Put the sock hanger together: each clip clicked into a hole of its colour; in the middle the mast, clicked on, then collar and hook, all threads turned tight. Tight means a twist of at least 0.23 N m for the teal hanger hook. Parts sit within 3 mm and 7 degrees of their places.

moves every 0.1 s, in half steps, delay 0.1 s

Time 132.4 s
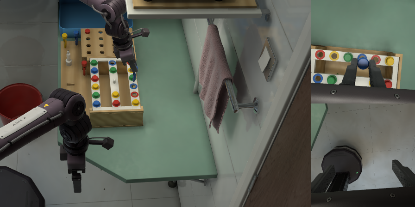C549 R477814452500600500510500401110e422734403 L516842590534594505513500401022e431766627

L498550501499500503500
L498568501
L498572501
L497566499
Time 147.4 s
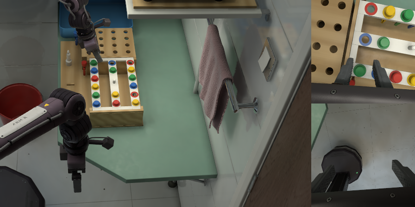C549 R477814452500600500510500401110e422734403 L478859618534594507522500402037e395771648

L425522513500504500500
L453530509500504500500
L479534503
L494522501501502502500
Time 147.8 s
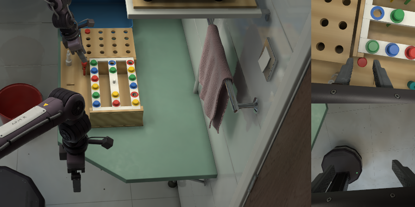C549 R476814452501600500510500401110e422734403 L465864621534594507519500402037e382768650

hold
hold
L497498499
L497502499
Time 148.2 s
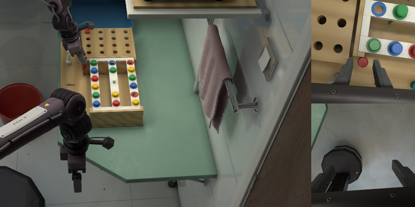C549 R477814452500600500510500401110e422734403 L465866621533594507518500402037e382768650

L499518498
L500532500499500498500
L500524500
L497508499
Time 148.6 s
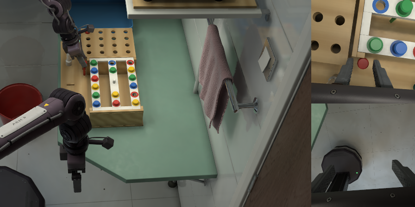C549 R477814452500600500510500401110e422734403 L465871621534594506518500402037e383770650

hold
hold
hold
hold
L500498500500500500463
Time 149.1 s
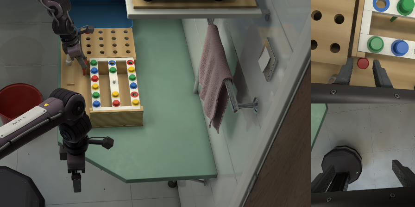C549 R477814452500600500510500401110e422734403 L465871621534594506518500402037e383770650

hold
hold
hold
hold
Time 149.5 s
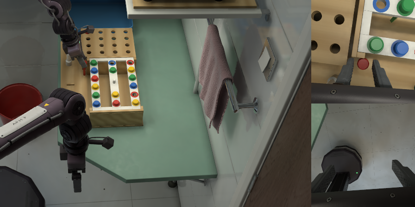C549 R477814452500600500510500401110e422734403 L465871621534594506518500402028e383770650

hold
hold
hold
L497476499
L497452499
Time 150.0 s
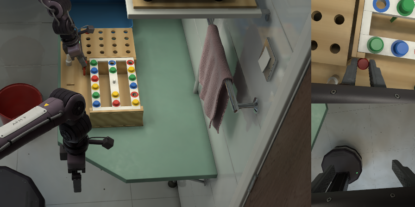C549 R477814452500600500510500401110e422734403 L465871621534594506518500402022e383770650

L497428499
L497412499
L500406496500502500500
L507412492501504502500
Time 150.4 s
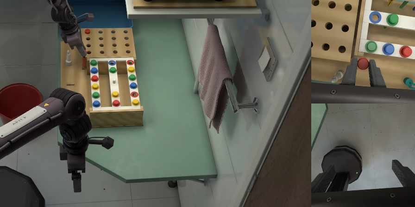C549 R477814452500600500510500401110e422734403 L465854621535594506518500402022e379766651

L530434475501504502500
L556460454500504500500e578506492
L570482443500504500500
L574494441500504500500
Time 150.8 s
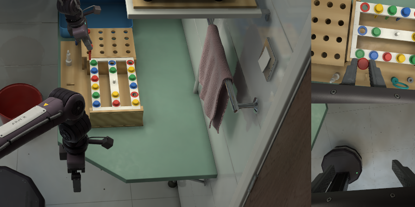C549 R477814452501600500510500401110e422734403 L474841614534594505515500401022e386765650

L571500440500504500500
L569498441500504500500
L569498441499504498500
L569500441501506497500
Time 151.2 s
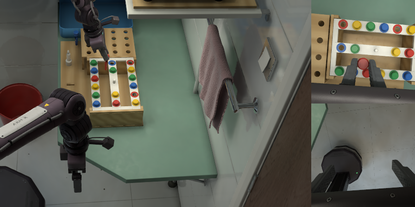C549 R477814452500600500510500401110e422734403 L491842601534594504512500401022e407768644

L572500442
L572500442500504500500
L569498441500504500500e571498440
L567498444499504498500e564492439
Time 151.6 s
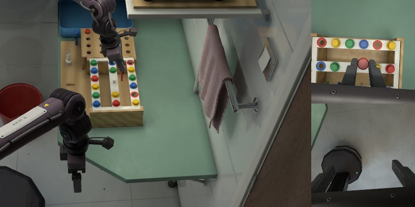C549 R477814452500600500510500401110e422734403 L507842588534594503508500400022e424770633

L550498456499504498500e547500449
L533498471e531500463
L514498487e517502479
hold
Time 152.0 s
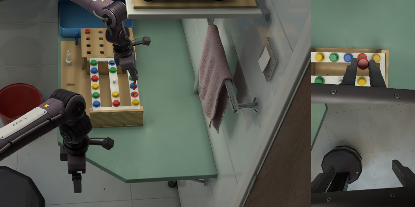C549 R477814452500600500510500401110e422734403 L518842579534594502506500400022e434769622

hold
hold
hold
hold
L499526503
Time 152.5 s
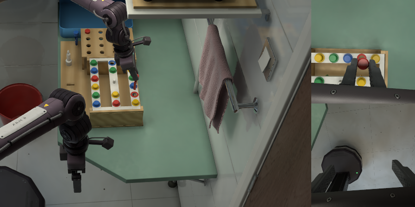C549 R477814452500600500510500401110e422734403 L518842579534594502506500400022e435769622

L499554503501502502500
L499570503
L499572503
L496566502
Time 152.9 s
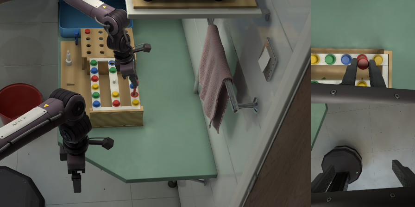C549 R477814452500600500510500401110e422734403 L518852579533594502505500400022e435774620

L496554500
L497540499
L498530501e503508492
L498520501
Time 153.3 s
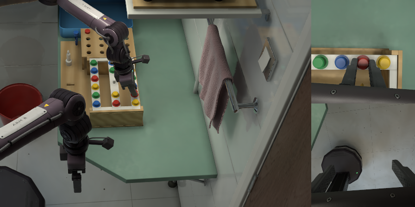C549 R477814452500600500510500401110e422734403 L518865579533594502505500400022e435780619

L496518502
L496518502
L496516502
L496504502
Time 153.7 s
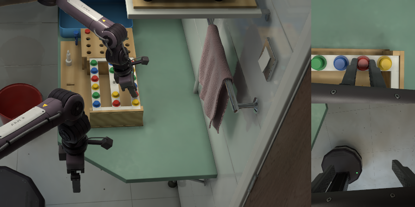C549 R476814452501600500510500401110e422734403 L518866579535594502505500400022e435780618

L496494502
L496492502
hold
hold
